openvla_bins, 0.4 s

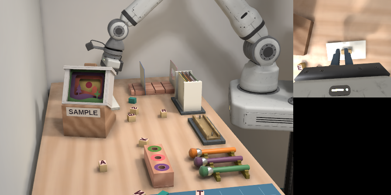R -156 -34 1577, -24 93 26, -27 -33 91, 13. Camera 1364, -1 -94 -34

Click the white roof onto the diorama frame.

128 127 128 128 128 128 150
